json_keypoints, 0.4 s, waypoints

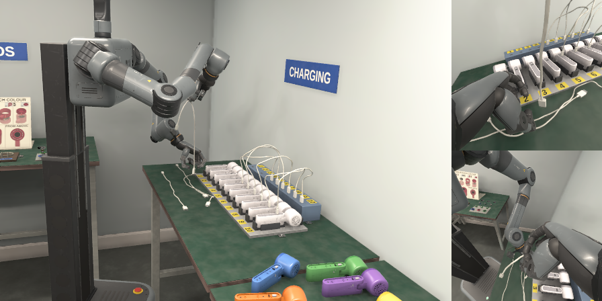R 378 85 377, -43 -19 -88, -18 98 -12, 0, tips 17 39 108, 24 50 109, 6 45 63, -14 43 56. L 393 145 68, 15 -41 -90, -92 -40 3, 16, tips 17 -24 108, 26 -68 109, 6 -44 75, -13 -40 66. Base. Camera 601 -1619 627, -4 97 -25, 100 5 5
{"right": {"points": [429.3, 107.2, 482.6, 379.6, 75.1, 377.8, 376.0, 94.6, 375.4], "thumb": [17.3, 38.5, 108.3], "index": [24.2, 50.1, 109.4], "middle": [5.6, 45.2, 63.4], "ring": [-13.6, 42.8, 56.2]}, "left": {"points": [375.8, 194.3, 175.8, 377.1, 137.8, 68.5, 409.6, 152.0, 67.3], "thumb": [17.1, -24.0, 107.7], "index": [25.9, -68.3, 109.0], "middle": [5.6, -43.7, 74.9], "ring": [-13.1, -40.0, 66.3]}, "base": [0.0, 0.0, 0.000]}

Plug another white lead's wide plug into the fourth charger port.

{"right": {"points": [428.4, 107.4, 483.5, 378.6, 75.0, 378.7, 374.9, 95.0, 376.3], "thumb": [20.2, 55.8, 98.1], "index": [23.2, 34.4, 97.4], "middle": [5.6, 45.2, 63.3], "ring": [-13.4, 42.0, 57.0]}, "left": {"points": [380.7, 189.8, 173.3, 379.4, 132.3, 66.4, 412.6, 145.0, 65.1], "thumb": [17.0, -23.6, 107.7], "index": [25.7, -68.4, 108.9], "middle": [5.6, -43.7, 74.3], "ring": [-13.3, -40.1, 66.1]}}
